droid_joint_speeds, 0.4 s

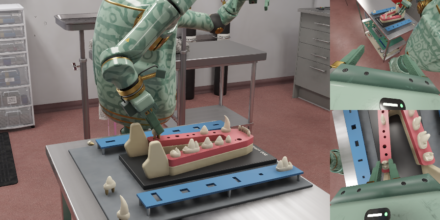R joints -28 137 -96 120 40 91 153, 114 -540 98, 45 24 -86, 44 -90 -2, 21. L joints 78 38 -27 102 -99 118 -77, 433 133 342, -18 -82 -54, -96 26 -8, 110. Torso joints 288. Base. Camera 183 -1660 531, -4 95 -32, 100 4 1

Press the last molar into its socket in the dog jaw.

[-0.02, -0.05, 0.06, -0.01, 0.07, -0.06, -0.01, 1.00, 0.00, 0.00, 0.00, 0.00, 0.00, 0.00, 0.00, 0.00, 0.000, 0.000, 0.000, 0.000]
